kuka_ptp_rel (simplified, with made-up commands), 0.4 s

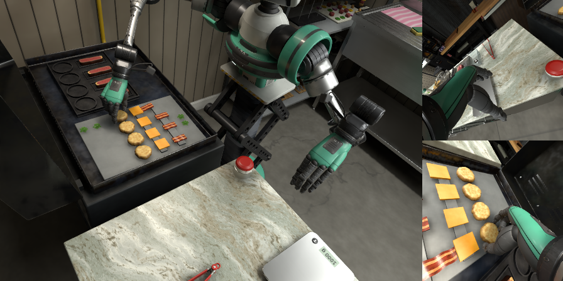R joints 103 47 -116 97 79 -35 23, 556 -138 29, 0 -1 -100, 83 56 0, 37, tips 15 11 124, 15 82 126, 6 44 74, -10 40 66, -22 39 59. L joints -7 48 58 122 68 -105 -5, 322 495 194, 0 0 -100, -100 0 0, 96, tips 15 12 123, 21 -106 124, 4 -106 125, -13 -107 122, -28 -104 102. Torso joints 301. Base. Camera 943 668 848, -52 -46 -72, -76 64 14

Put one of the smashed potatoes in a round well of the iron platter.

R: PTP_REL {A1 2.08, A2 3.42, A3 1.78, A4 1.03, A5 4.26, A6 -2.62, A7 -4.48}
R: GRIP(20.0)
R: SET_thumb({thumb_x 0.1, thumb_y 3.8, thumb_z 0.1})
R: SET_index({index_x -0.8, index_y -2.5, index_z 0.0})
R: SET_middle({middle_x 0.3, middle_y 0.0, middle_z -4.9})
R: SET_ring({ring_x 0.1, ring_y 0.3, ring_z -4.4})
R: SET_little({little_x 0.2, little_y 0.1, little_z -4.6})
L: PTP_REL {A1 -0.01, A2 -0.04, A3 0.08, A4 0.14, A5 0.03, A6 -0.08, A7 0.05}
